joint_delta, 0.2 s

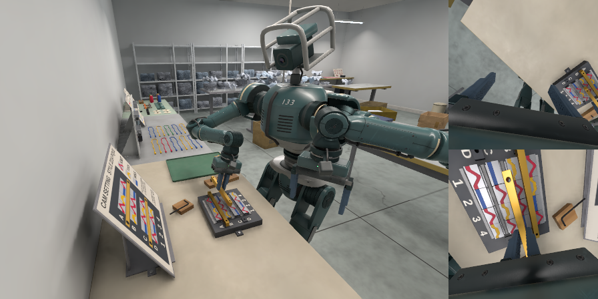R joints 65 23 -85 122 -127 102 15, 351 -42 84, 25 -5 -97, 95 -17 25, 13. L joints 136 90 -122 133 -80 100 -113, 297 349 232, 0 0 -100, 39 -92 0, 110. Torso joints 421. Base. Camera 752 634 574, -49 -79 -38, -85 53 0

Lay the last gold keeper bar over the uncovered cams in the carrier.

R554408428466519478590494 L500501500500500499500500 B500500500
